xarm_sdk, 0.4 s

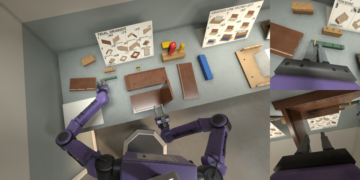R 428 -35 935, 95 31 -8, -31 95 0, 40. L 601 410 857, 75 23 -62, 29 -96 0, 16. Base. Camera 274 109 2008, 24 3 -97, 7 -100 -1
right.set_servo_cartesian([427.5, -35.2, 935.4, 179.8, 85.4, -162.1])
right.set_gripper_position(360)
left.set_servo_cartesian([601.1, 410.0, 857.3, 180.0, -51.9, 16.9])
left.set_gripper_position(147)
base.move(0.0, 0.0, 0.0)

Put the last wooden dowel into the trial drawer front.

right.set_servo_cartesian([427.5, -35.2, 935.4, 178.0, 85.5, -163.8])
left.set_servo_cartesian([615.1, 415.5, 848.6, 180.0, -51.9, 17.4])
